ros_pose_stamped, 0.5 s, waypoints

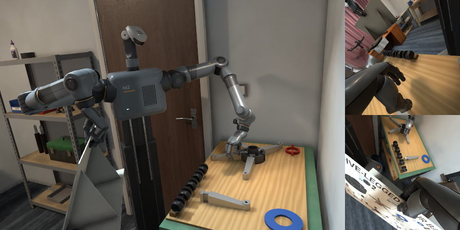R 481 -292 1234, -11 -49 -87, 18 85 -50, 0, tips 17 40 123, 24 53 124, 6 53 124, -14 43 56. L 341 419 932, 5 2 -100, -22 98 1, 48, tips 17 -14 124, 26 -79 125, 6 -79 125, -13 -40 67. Base. Camera 1372 -295 1545, -90 33 -28, 37 92 -10
right_pose: {position: {x: 0.4814, y: -0.2917, z: 1.2342}, orientation: {x: -0.103, y: -0.960, z: 0.257, w: 0.028}}
right_gripper: {position: 0.0000}
right_thumb: {thumb_x: 0.0166, thumb_y: 0.0398, thumb_z: 0.1234}
right_index: {index_x: 0.0240, index_y: 0.0526, index_z: 0.1245}
right_middle: {middle_x: 0.0056, middle_y: 0.0529, middle_z: 0.1241}
right_ring: {ring_x: -0.0136, ring_y: 0.0432, ring_z: 0.0563}
left_pose: {position: {x: 0.3408, y: 0.4195, z: 0.9320}, orientation: {x: -0.110, y: 0.993, z: 0.007, w: 0.027}}
left_gripper: {position: 0.0485}
left_thumb: {thumb_x: 0.0166, thumb_y: -0.0140, thumb_z: 0.1236}
left_index: {index_x: 0.0265, index_y: -0.0791, index_z: 0.1247}
left_middle: {middle_x: 0.0056, middle_y: -0.0788, middle_z: 0.1248}
left_ring: {ring_x: -0.0131, ring_y: -0.0399, ring_z: 0.0668}
base: {forward: 0.0000, left: 0.0000, turn_left: 0.000}

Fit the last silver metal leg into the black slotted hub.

right_pose: {position: {x: 0.4811, y: -0.2911, z: 1.2352}, orientation: {x: -0.103, y: -0.960, z: 0.258, w: 0.028}}
right_thumb: {thumb_x: 0.0242, thumb_y: 0.0789, thumb_z: 0.1004}
right_index: {index_x: 0.0220, index_y: 0.0260, index_z: 0.1087}
right_middle: {middle_x: 0.0056, middle_y: 0.0380, middle_z: 0.1153}
right_ring: {ring_x: -0.0135, ring_y: 0.0433, ring_z: 0.0563}
left_pose: {position: {x: 0.4728, y: 0.2797, z: 0.9271}, orientation: {x: -0.264, y: 0.962, z: 0.014, w: 0.062}}
left_gripper: {position: 0.0487}
left_thumb: {thumb_x: 0.0168, thumb_y: -0.0141, thumb_z: 0.1236}
left_index: {index_x: 0.0267, index_y: -0.0792, index_z: 0.1247}
left_middle: {middle_x: 0.0056, middle_y: -0.0789, middle_z: 0.1248}
left_ring: {ring_x: -0.0133, ring_y: -0.0399, ring_z: 0.0662}
base: {forward: 0.0001, left: 0.0000, turn_left: 0.000}
